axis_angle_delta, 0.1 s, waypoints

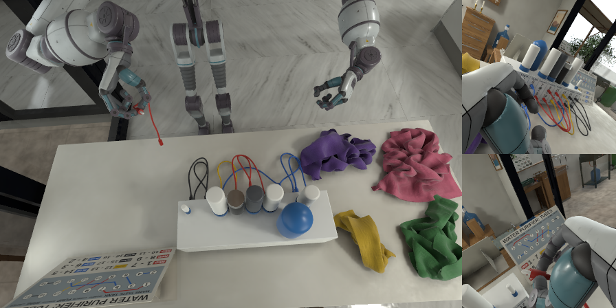R 641 -102 415, 58 50 -64, 66 -76 0, 1, tips 25 42 133, 28 70 136, 9 56 77. L 473 486 191, 8 -90 -43, -98 0 -18, 12, tips 24 -35 133, 26 -81 135, 8 -55 93. Base. Camera 1054 165 970, -43 -2 -90, 5 100 -5

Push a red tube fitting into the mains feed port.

right position: 0.0 0.0 0.0; rotation: -0.59 0.05 0.81 0.5; gripper: 0.0; thumb: 0.3 1.1 -0.5; index: 0.2 -1.0 -0.5; middle: 0.0 0.0 0.1
left position: 0.0 0.0 0.0; rotation: 0.11 0.02 0.99 0.7; gripper: 1.2; thumb: 0.0 0.1 0.0; index: 0.0 0.0 0.0; middle: 0.0 0.0 0.0
base: 0.0 0.3 0.0
